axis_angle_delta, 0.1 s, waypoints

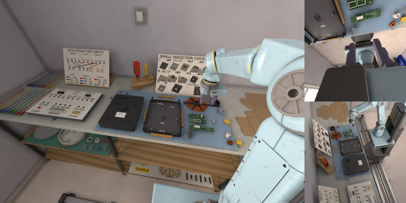R 475 26 224, 0 0 -100, 0 -100 0, 39. Base. Camera 23 198 597, 74 12 -67, 16 -99 0

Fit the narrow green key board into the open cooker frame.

position: -0.1 -0.1 -3.5; rotation: -0.13 -0.94 -0.31 0.3
